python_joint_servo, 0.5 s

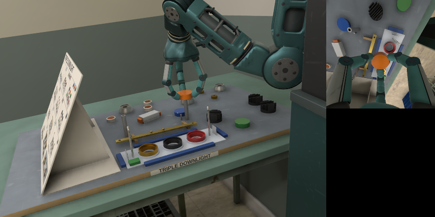R joints -64 0 133 -41 -110 -133, 264 216 972, 2 -1 -100, -100 8 -2, 39, tips 0 -29 152, 24 14 152, -24 14 152. Torso joints 759. Base. Camera -470 389 1219, 92 -13 -36, -19 -98 -11
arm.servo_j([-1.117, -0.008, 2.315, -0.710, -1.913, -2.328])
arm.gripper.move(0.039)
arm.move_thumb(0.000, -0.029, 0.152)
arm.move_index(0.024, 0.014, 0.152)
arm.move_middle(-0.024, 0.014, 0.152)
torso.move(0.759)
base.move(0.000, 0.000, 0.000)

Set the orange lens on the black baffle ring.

arm.servo_j([-1.336, -0.047, 2.076, -0.652, -1.683, -2.160])
arm.gripper.move(0.025)
arm.move_thumb(0.000, -0.019, 0.149)
arm.move_index(0.013, 0.004, 0.146)
arm.move_middle(-0.013, 0.005, 0.147)
